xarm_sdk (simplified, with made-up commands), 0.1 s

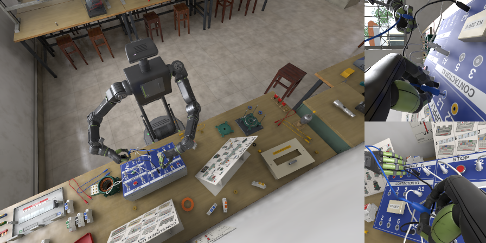R 417 -324 973, 0 86 -50, 100 2 4, 0, tips 18 36 106, 19 56 107, 6 45 63, -10 43 56, -22 42 51. L 593 -153 961, 52 -56 -65, 62 77 -16, 0, tips 13 -41 123, 23 -59 127, 4 -53 124, -13 -49 121, -28 -51 109. Base. Camera 929 -145 2018, -47 20 -86, 45 89 -4
right.set_servo_cartesian([416.7, -324.1, 972.9, 175.7, -59.6, 94.9])
right.set_gripper_position(0)
right.move_thumb(17.6, 35.7, 105.8)
right.move_index(18.7, 55.9, 107.2)
right.move_middle(6.4, 44.7, 63.0)
right.move_ring(-9.9, 42.6, 56.0)
right.move_little(-21.6, 41.7, 51.2)
left.set_servo_cartesian([592.7, -152.6, 961.2, -165.9, 48.2, 151.4])
left.set_gripper_position(1)
left.move_thumb(12.6, -40.8, 123.2)
left.move_index(22.6, -58.8, 126.8)
left.move_middle(3.7, -53.0, 124.1)
left.move_ring(-12.7, -49.0, 121.4)
left.move_little(-27.6, -51.5, 109.3)
base.move(0.0, 0.0, 0.0)

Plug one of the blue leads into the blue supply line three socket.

right.set_servo_cartesian([416.7, -324.1, 973.0, 175.7, -59.6, 94.8])
right.move_thumb(18.8, 46.4, 100.1)
right.move_index(20.6, 46.2, 101.9)
right.move_middle(6.4, 44.3, 63.4)
right.move_ring(-10.1, 42.2, 56.3)
right.move_little(-21.0, 41.0, 51.9)
left.set_servo_cartesian([593.7, -152.4, 961.0, -165.9, 48.1, 151.4])
left.set_gripper_position(5)
left.move_thumb(16.6, -54.2, 118.2)
left.move_index(20.8, -46.0, 122.4)
left.move_middle(3.9, -52.0, 123.5)
left.move_ring(-12.7, -49.2, 121.2)
left.move_little(-27.6, -52.3, 109.3)
base.move(-0.1, 0.1, 0.0)
